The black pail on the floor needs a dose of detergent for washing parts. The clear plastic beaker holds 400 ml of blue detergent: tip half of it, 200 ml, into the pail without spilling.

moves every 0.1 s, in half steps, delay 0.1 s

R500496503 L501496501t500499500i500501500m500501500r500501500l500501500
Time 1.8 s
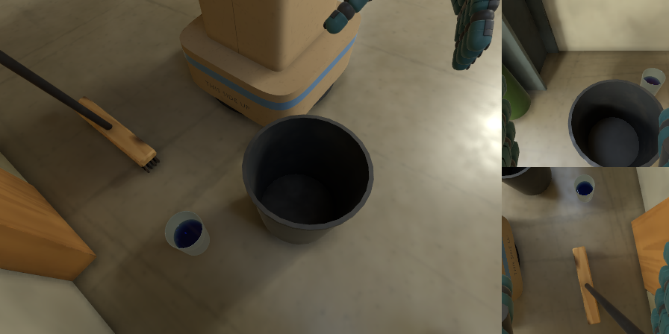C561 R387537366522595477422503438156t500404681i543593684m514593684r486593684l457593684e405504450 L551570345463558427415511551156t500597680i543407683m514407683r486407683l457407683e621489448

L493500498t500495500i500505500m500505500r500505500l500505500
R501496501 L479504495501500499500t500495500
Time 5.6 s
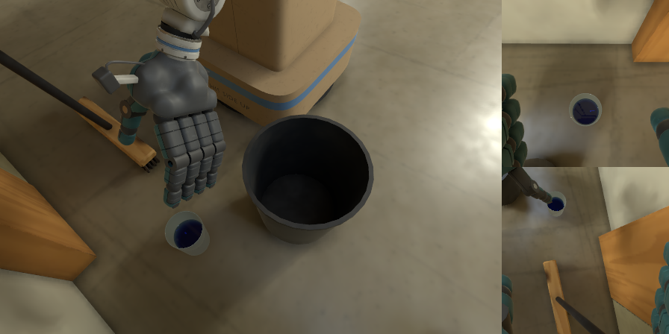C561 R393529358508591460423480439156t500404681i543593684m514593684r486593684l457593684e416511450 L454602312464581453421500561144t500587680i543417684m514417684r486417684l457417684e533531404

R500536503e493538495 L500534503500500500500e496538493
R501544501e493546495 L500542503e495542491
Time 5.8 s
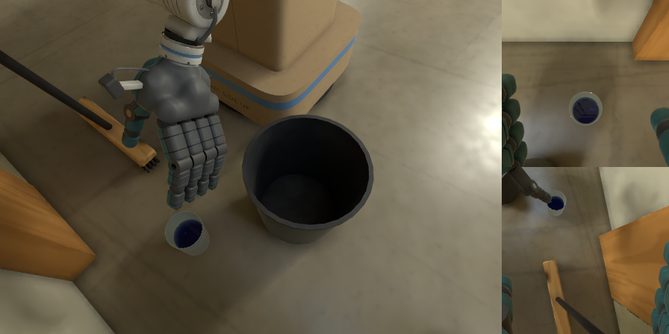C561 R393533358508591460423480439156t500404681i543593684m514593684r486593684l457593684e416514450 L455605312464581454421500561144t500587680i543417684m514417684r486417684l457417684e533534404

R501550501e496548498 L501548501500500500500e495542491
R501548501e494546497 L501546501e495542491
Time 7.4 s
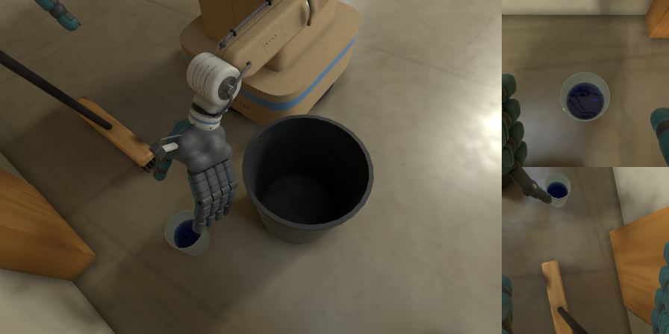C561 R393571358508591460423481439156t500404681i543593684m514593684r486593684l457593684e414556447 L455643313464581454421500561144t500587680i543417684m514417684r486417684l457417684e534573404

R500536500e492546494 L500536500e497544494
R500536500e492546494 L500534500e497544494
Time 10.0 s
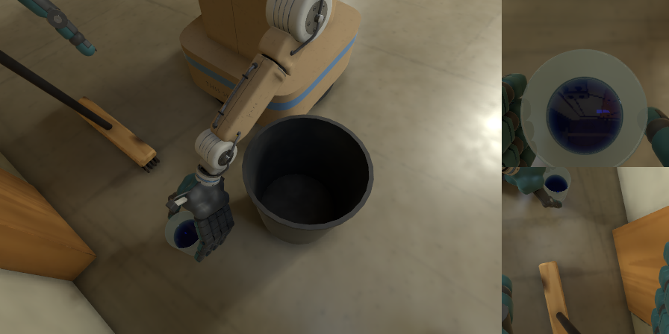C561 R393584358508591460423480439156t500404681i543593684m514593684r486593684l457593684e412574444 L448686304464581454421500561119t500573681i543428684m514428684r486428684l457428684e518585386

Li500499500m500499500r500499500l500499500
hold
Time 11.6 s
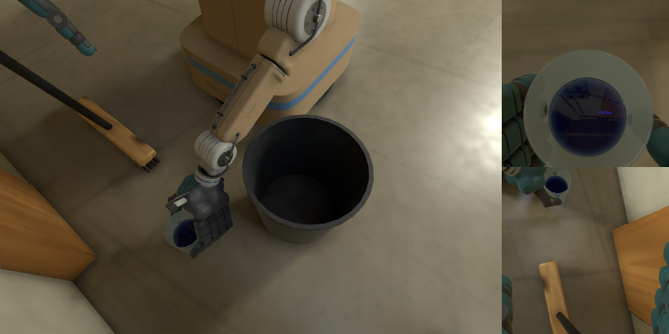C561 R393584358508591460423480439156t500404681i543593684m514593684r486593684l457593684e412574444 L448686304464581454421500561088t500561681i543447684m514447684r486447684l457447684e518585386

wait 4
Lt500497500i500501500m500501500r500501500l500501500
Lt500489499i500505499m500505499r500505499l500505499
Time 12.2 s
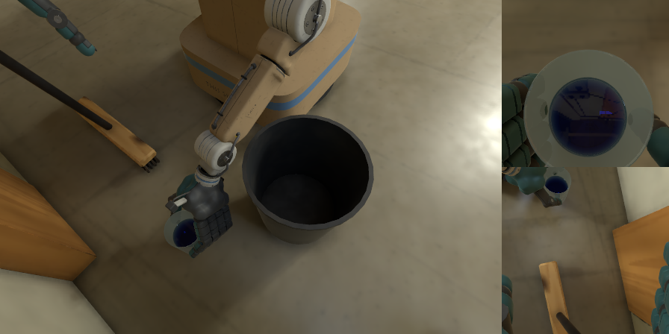C561 R393584358508591460423480439156t500404681i543593684m514593684r486593684l457593684e412574444 L448686304464581454421500561088t500561681i543447684m514447684r486447684l457447684e518585386

Lt500481499i500508499m500508499r500508499l500508499
Lt500479498i500509499m500509499r500509499l500509499
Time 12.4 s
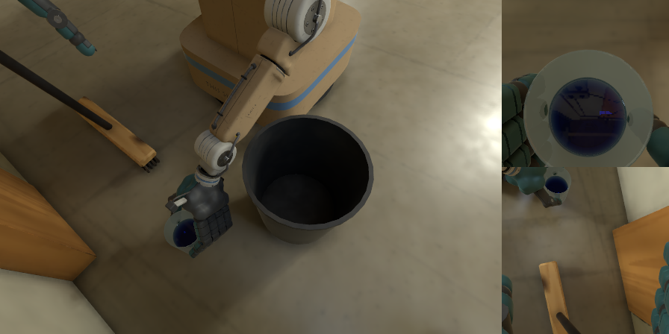C561 R393584358508591460423480439156t500404681i543593684m514593684r486593684l457593684e412574444 L448686304464581454421500561086t500560680i543448684m514448684r486448684l457448684e518585386

L501490501t500478498i500510499m500510499r500510499l500510499
L501480501
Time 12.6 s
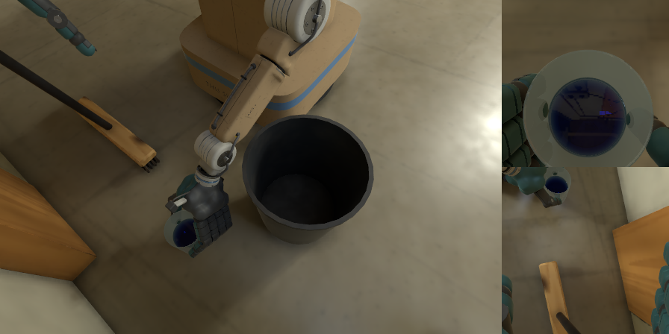C561 R393584358508591460423480439156t500404681i543593684m514593684r486593684l457593684e412574444 L448686304464581454421500561085t500559680i543448684m514448684r486448684l457448684e518585386

L500464500m500511499
L499446499
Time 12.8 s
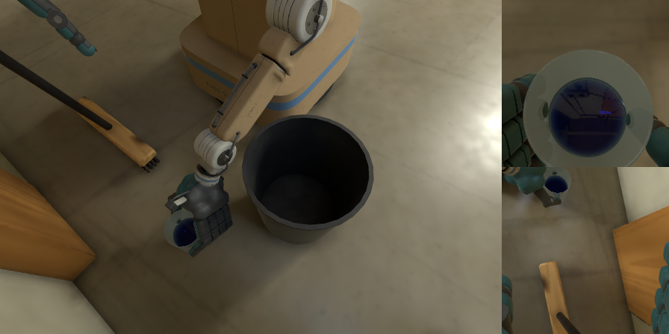C561 R393584358508591460423480439156t500404681i543593684m514593684r486593684l457593684e412575444 L448685304464581454421500561084t500559680i543448684m514448684r486449684l457449684e519586386

L501436499
L501434499
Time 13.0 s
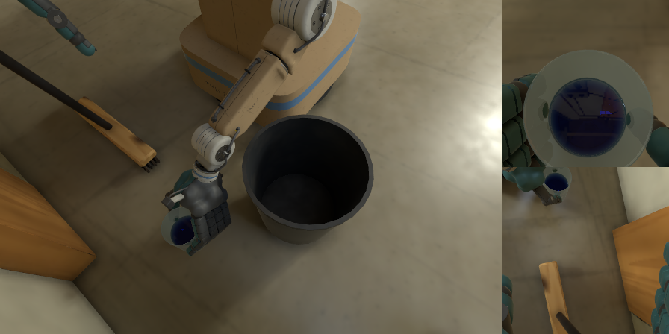C561 R393584358508591460423480439156t500404681i543593684m514593684r486593684l457593684e412574444 L448679304464581454421500561084t500559680i543449684m514448684r486449684l457449684e521587389

L500442500
L500456500
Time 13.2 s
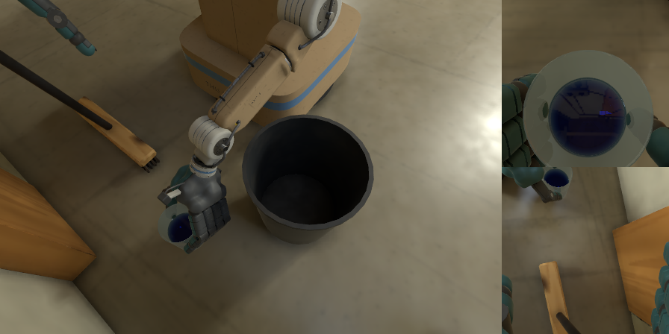C561 R393584358508591460423480439156t500404681i543593684m514593684r486593684l457593684e412574444 L448673304464581454421500561084t500559680i543449684m514448684r486449684l457449684e524588391

L500470500
hold
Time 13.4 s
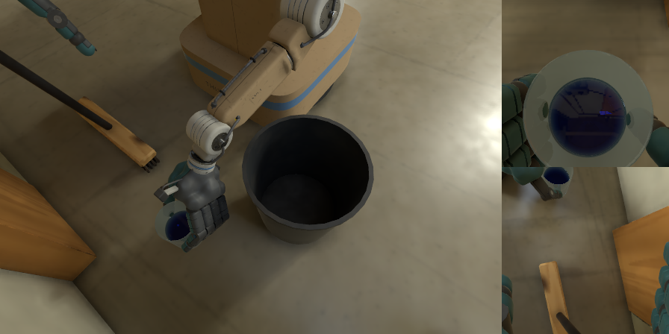C561 R393584358508591460423480439156t500404681i543593684m514593684r486593684l457593684e412574444 L448669304464581454421500561084t500559680i543449684m514448684r486449684l457449684e526588392

L500490500
hold
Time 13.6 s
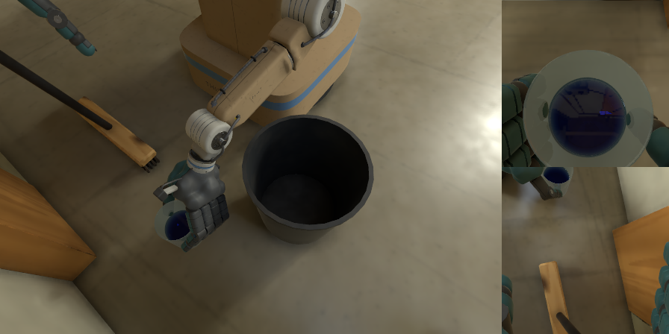C561 R393584358508591460423480439156t500404681i543593684m514593684r486593684l457593684e412574444 L448669304464581454421500561084t500559680i543449684m514448684r486449684l457449684e526588392

hold
hold
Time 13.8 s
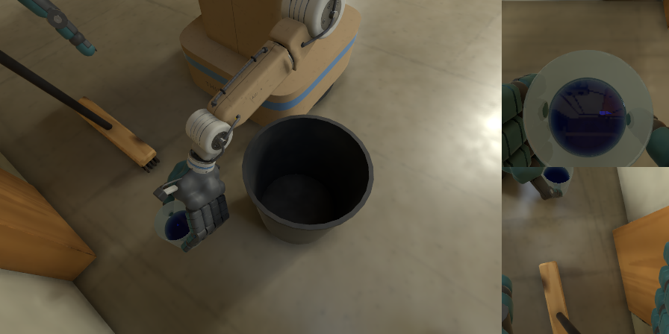C561 R393584358508591460423480439156t500404681i543593684m514593684r486593684l457593684e412574444 L448669304464581454421500561084t500559680i543449684m514448684r486449684l457449684e526588392

hold
hold
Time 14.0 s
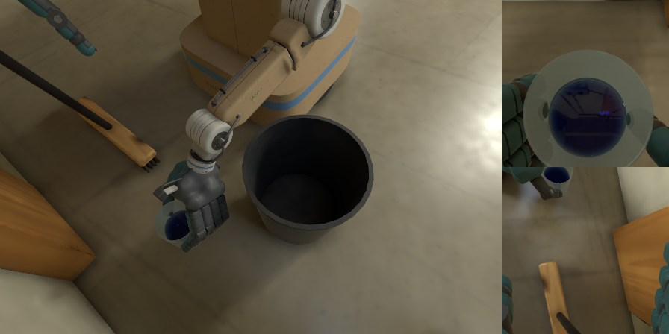C561 R393584358508591460423480439156t500404681i543593684m514593684r486593684l457593684e412574444 L448669304464581454421500561084t500559680i543449684m514448684r486449684l457449684e526588392

L499492501
hold
hold
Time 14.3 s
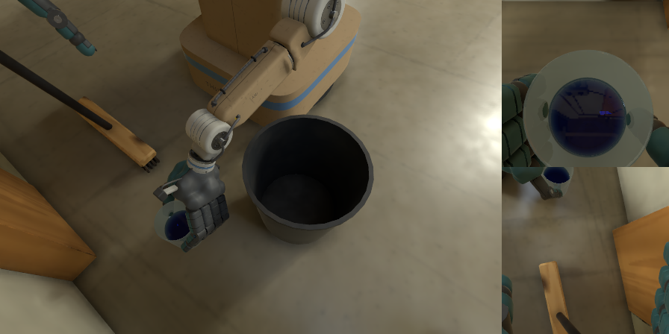C561 R393584358508591460423480439156t500404681i543593684m514593684r486593684l457593684e412574444 L448669304464581454421500561084t500559680i543449684m514448684r486449684l457449684e526588392

L500494500
L500492500
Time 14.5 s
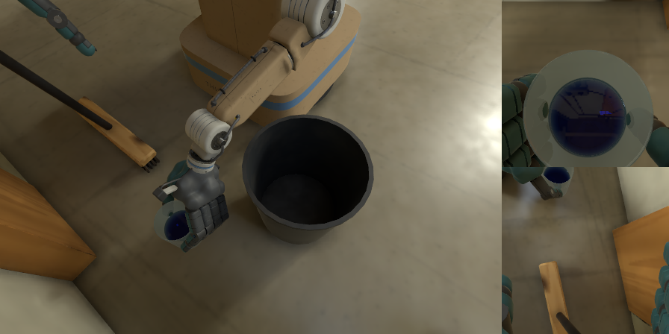C561 R393584358508591460423480439156t500404681i543593684m514593684r486593684l457593684e412574444 L448669304464581454421500561084t500559680i543449684m514448684r486449684l457449684e526588392

L501480501
L504464502
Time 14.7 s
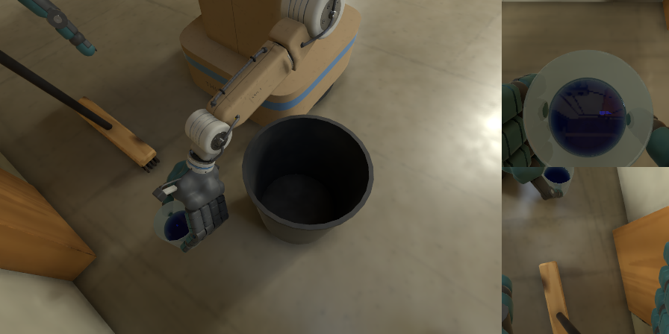C561 R393584358508591460423480439156t500404681i543593684m514593684r486593684l457593684e412574444 L448668304464581454421500561084t500559680i543449684m514448684r486449684l457449684e526588392

L506440500
L507422502
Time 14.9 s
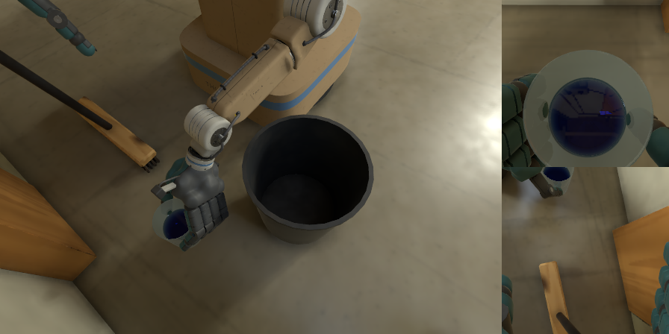C561 R393584358508591460423480439156t500404681i543593684m514593684r486593684l457593684e412574444 L448664304464581454421500561084t500559680i543449684m514448684r486449684l457449684e527588393

L513406505500502500500
L518396505500504500500
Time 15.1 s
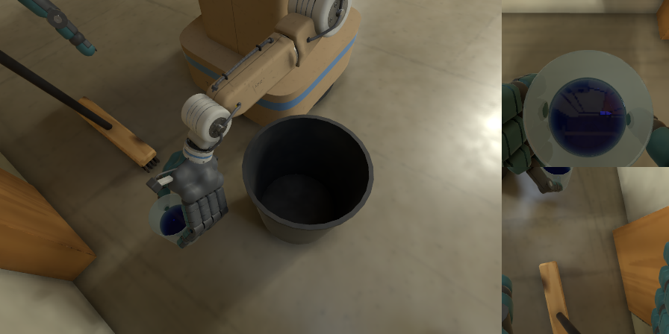C561 R393584358508591460423480439156t500404681i543593684m514593684r486593684l457593684e412574444 L449656304464581454421500561084t500559680i543449684m514448684r486449684l457449684e530589394

L524390505500508500500
L529392506500510500500
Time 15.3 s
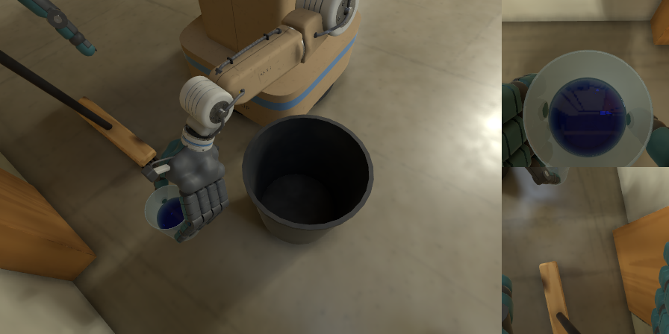C561 R393584358508591460423480439156t500404681i543593684m514593684r486593684l457593684e412574444 L451644305463581454422500563084t500559680i543449684m514448684r486449684l457449684e534589394

L541396509500510500500
L549400512500512500500
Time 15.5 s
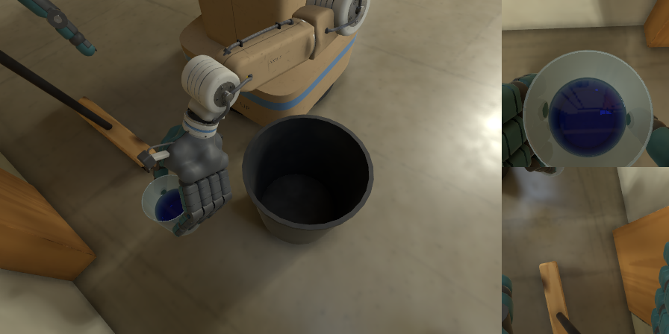C561 R393584358508591460423480439156t500404681i543593684m514593684r486593684l457593684e412574444 L455633306462581456424500565084t500559680i543449684m514448684r486449683l457449683e539588393

L563410516500514500500
L574418516500518500500
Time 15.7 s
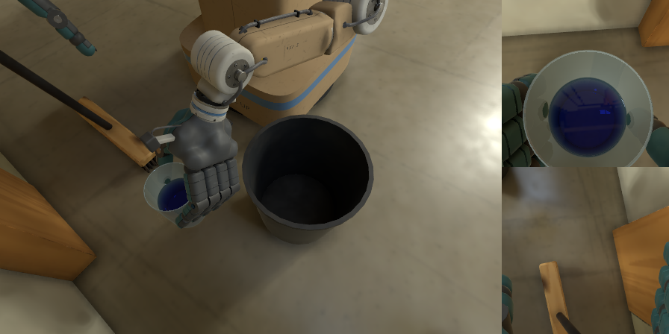C561 R393584358508591460423480439156t500404681i543593684m514593684r486593684l457593684e412574444 L461623307460581457427500569084t500559680i543449684m514448684r486449683l457449683e546587390

L585434520497520494500
L593448518495522488500
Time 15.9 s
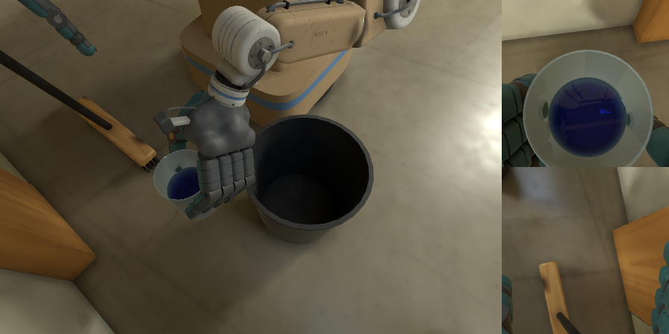C561 R393584358508591460423480439156t500404681i543593684m514593684r486593684l457593684e412574444 L469616309457581460432501574084t500559680i543449683m514448684r486449683l457449683e558583386

L591464517491522484500
L589472514485522478500
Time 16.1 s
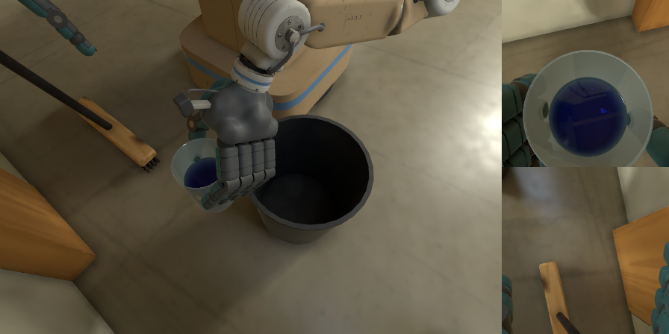C561 R393584358508591460423480439156t500404681i543593684m514593684r486593684l457593684e412574445 L479611311458582461439506579084t500559680i543449683m514448684r486449683l457449683e572576382

L582480512481520476500
L577486511481520476500
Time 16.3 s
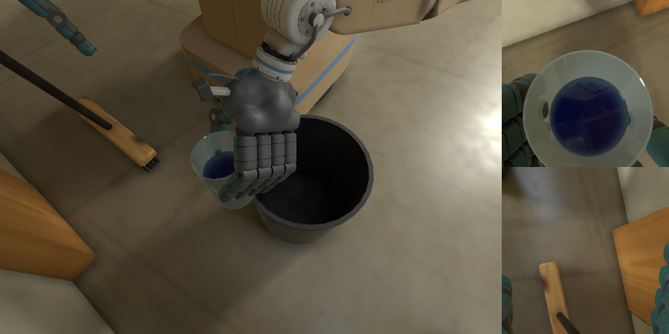C561 R393584358508591460423480439156t500404681i543593684m514593684r486593684l457593684e411574445 L488609313462583459446516583084t500559680i543449683m514448684r486449683l457449683e583568380

L573490509481520476500
L575490508478518476500
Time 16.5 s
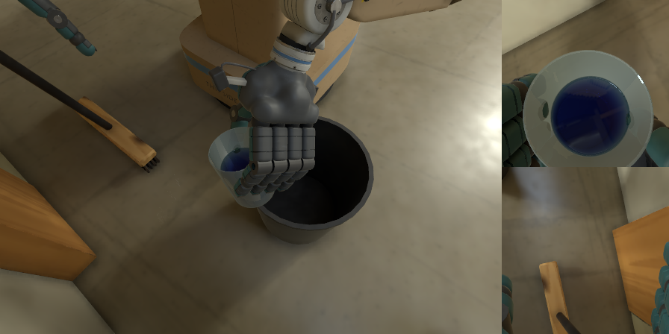C561 R393584358508591460423480439156t500404681i543593684m514593684r486593684l457593684e411574445 L496609313465583456454526585084t500559680i543449683m514448684r486449683l457449683e591561380

L575492508477518478500
L578494508475516479500
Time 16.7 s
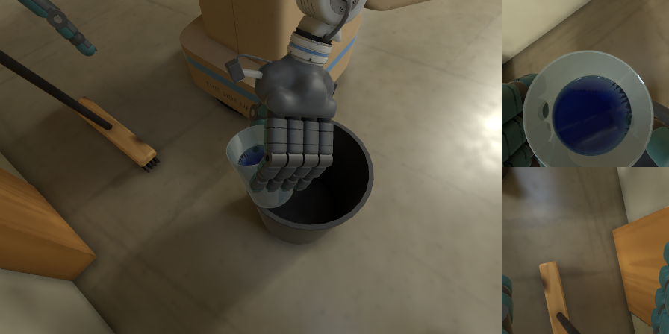C561 R393584358508591460423480439156t500404681i543593684m514593684r486593684l457593684e411574445 L504608314469582452462536585084t500559680i543449683m514449683r486449683l457449683e598554381

L580498511475516479500
L583500514474516478500
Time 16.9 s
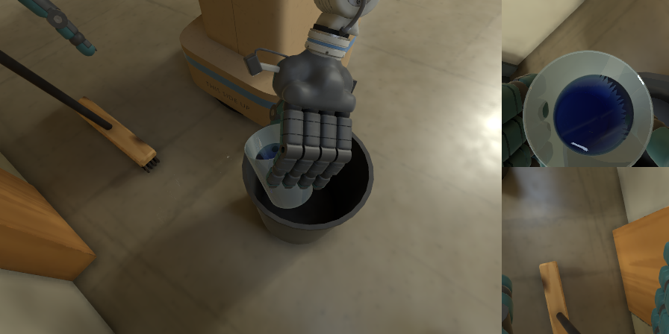C561 R393584358508591460423480439156t500404681i543593684m514593684r486593684l457593684e411574445 L512608315472579446471546584084t500559680i543449683m514449683r486449683l457449683e604547383

L580500514475514482500
L574502513478510485500
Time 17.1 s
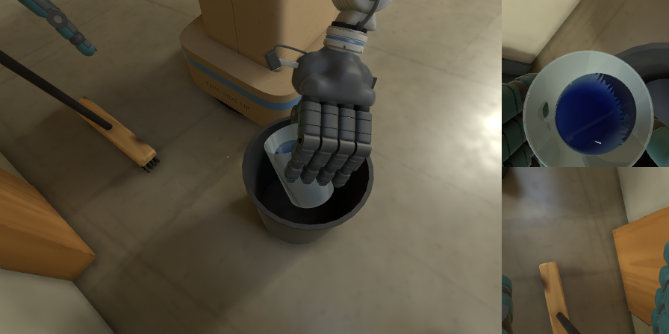C561 R393584358508591460423480439156t500404681i543593684m514593684r486593684l457593684e411574445 L520609316475576440480556580084t500559680i543449683m514449683r486449683l457449683e610539386

L560502513484508488500
L545500511489504491500
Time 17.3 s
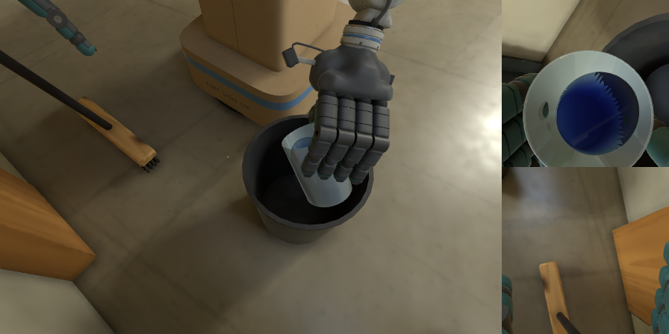C561 R393584358508591460423480439156t500404681i543593684m514593684r486593684l457593684e411574445 L528610317476573436486563577084t500559680i543449683m514449683r486449683l457449683e614533390

L524496505493502495500
hold
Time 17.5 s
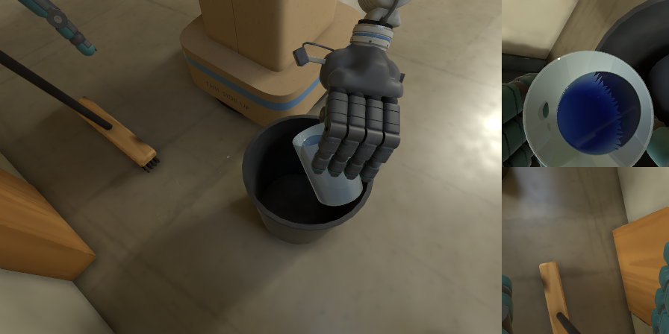C561 R393584358508591460423480439156t500404681i543593684m514593684r486593684l457593684e411574445 L532611318477571434489565575084t500559680i543449683m514449683r486449683l457449683e616529393

hold
hold
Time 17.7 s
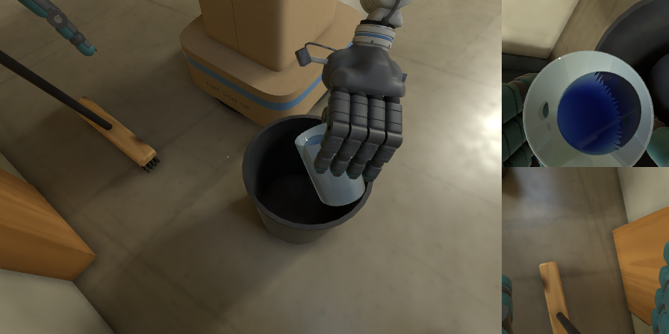C561 R393584358508591460423480439156t500404681i543593684m514593684r486593684l457593684e411574445 L532611318476571434489566574084t500559680i543449683m514449683r486449683l457449683e617529393

hold
hold
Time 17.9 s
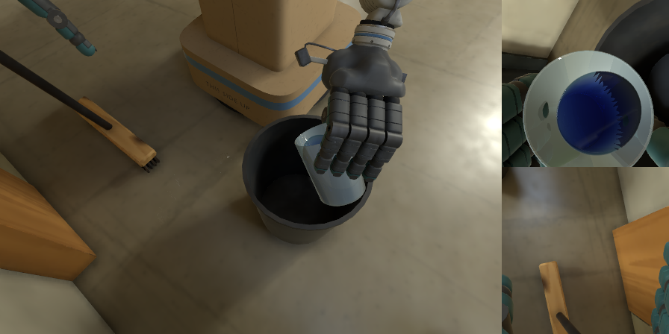C561 R393584358508591460423480439156t500404681i543593684m514593684r486593684l457593684e411574445 L532611318477571434489566574084t500559680i543449683m514449683r486449683l457449683e617529393

L503492503
hold
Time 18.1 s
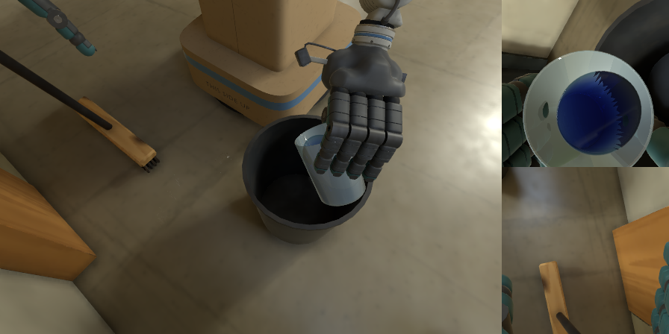C561 R393584358508591460423480439156t500404681i543593684m514593684r486593684l457593684e411574445 L532611318477571434489566574084t500559680i543449683m514449683r486449683l457449683e617529393

hold
hold
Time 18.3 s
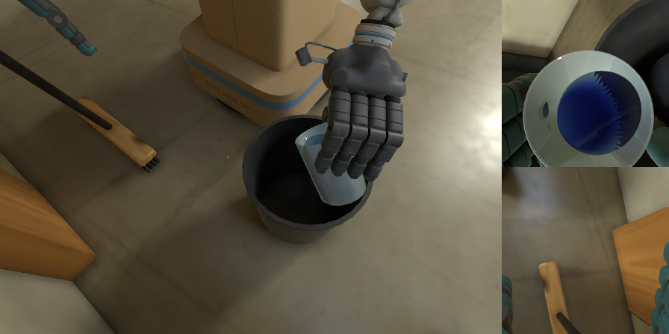C561 R393584358508591460423480439156t500404681i543593684m514593684r486593684l457593684e411574445 L532610318477571434489566575084t500559680i543449683m514449683r486449683l457449683e617529393

L500494500497500497500
L499494501493502495500
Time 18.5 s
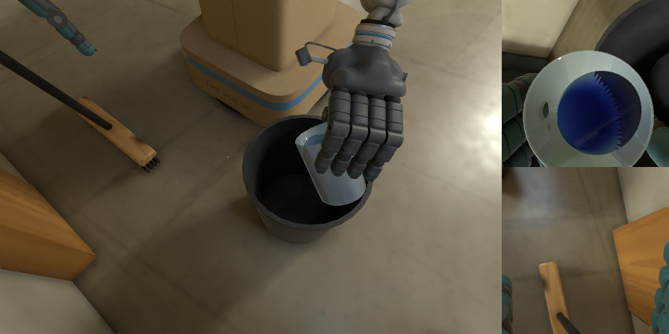C561 R393584358508591460423480439156t500404681i543593684m514593684r486593684l457593684e411574445 L533610318477571434489566574084t500559680i543449683m514449683r486449683l457449683e617529393

L499496501490504495500
L499498501488506492500
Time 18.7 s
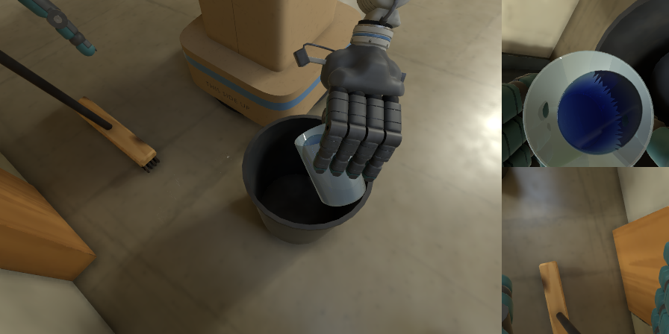C561 R393584358508591460423480439156t500404681i543593684m514593684r486593684l457593684e411574445 L532611318477570432491568573084t500559680i543449683m514449683r486449683l457449683e616531395

L497500503483506491500
L494500503481508491500
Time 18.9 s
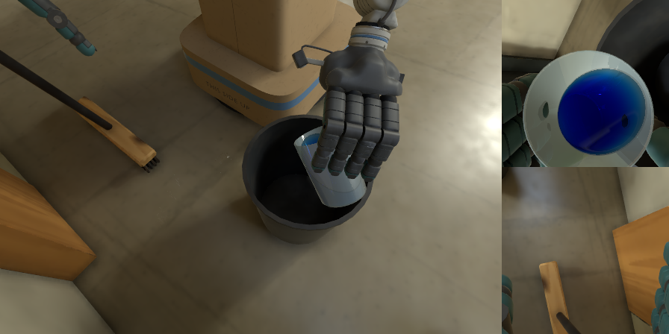C561 R393584358508591460423480439156t500404681i543593684m514593684r486593684l457593684e411574445 L532611318478567429495572570084t500559680i543449683m514449683r486449683l457449683e616536399

L494500503481508491500
L494500503481508491500
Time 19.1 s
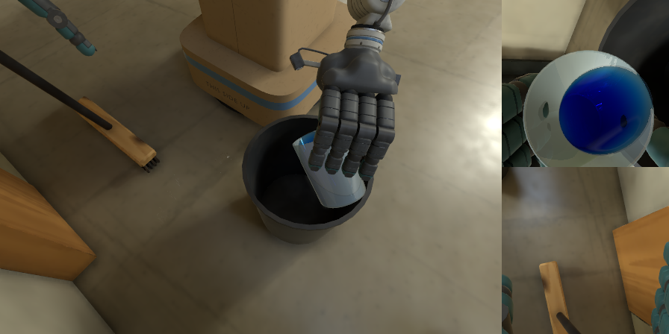C561 R393584358508591460423480439156t500404681i543593684m514593684r486593684l457593684e411574445 L531612318478563425500577564084t500559680i543449683m514449683r486449683l457449683e614543407

L496502504481508491500
L496504504481510491500
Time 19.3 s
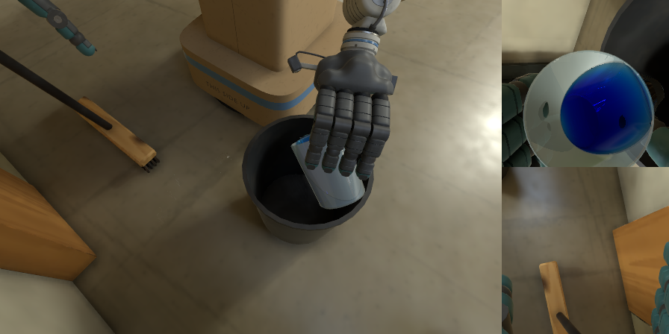C561 R393584358508591460423480439156t500404681i543593684m514593684r486593684l457593684e411574445 L531612318478558422505581559084t500559680i543449683m514449683r486449683l457449683e611548413

L496504504481508491500
L494502505479508492500
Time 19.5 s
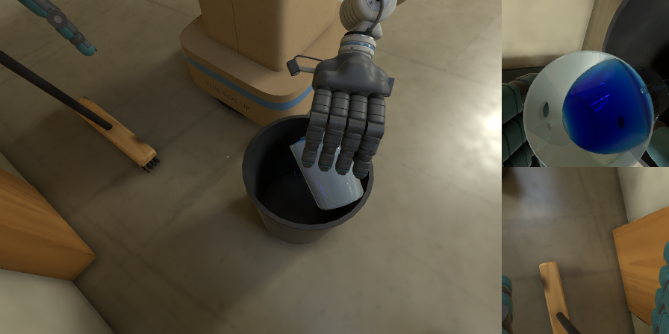C561 R393584358508591460423480439156t500404681i543593684m514593684r486593684l457593684e411574445 L530613318477553419510584553084t500559680i543449683m514449683r486449683l457449683e608553420

L494498505482508492500
L497498506486506494500
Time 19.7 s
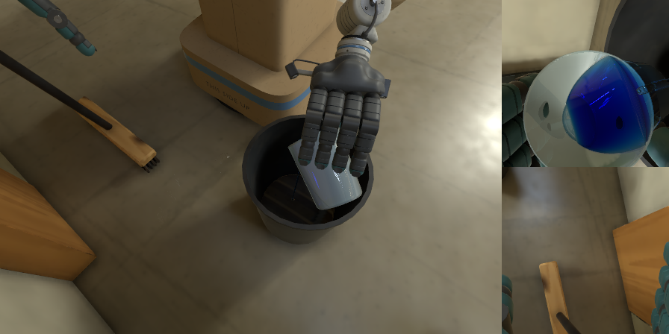C561 R393584358508591460423480439156t500404681i543593684m514593684r486593684l457593684e411574445 L529614318476548415514588546084t500559680i543449683m514449683r486449683l457449683e605557426

L496496504489504497500
L498496504493502498500
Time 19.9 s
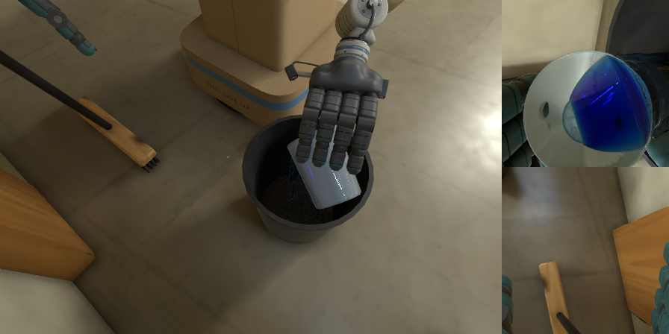C561 R393584358508591460423480439156t500404681i543593684m514593684r486593684l457593684e411574445 L529614318476545414517589541084t500559680i543449683m514449683r486449683l457449683e603558429

hold
hold
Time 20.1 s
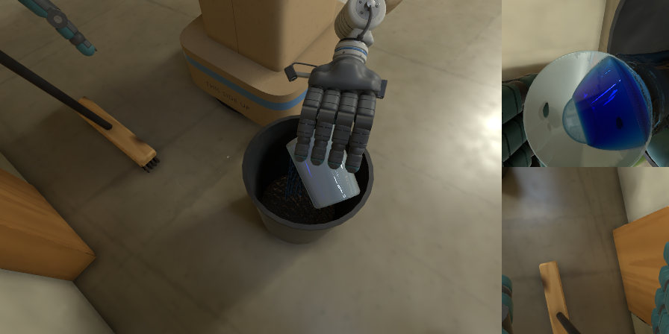C561 R393584358508591460423480439156t500404681i543593684m514593684r486593684l457593684e411574445 L529614318475543413518590539084t500559680i543449683m514449683r486449683l457449683e602560431

hold
hold
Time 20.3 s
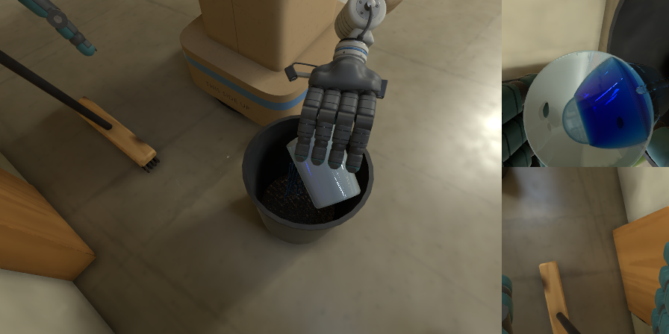C561 R393584358508591460423480439156t500404681i543593684m514593684r486593684l457593684e411574444 L529614318475543413518590540084t500559680i543449683m514449683r486449683l457449683e602559431

hold
hold
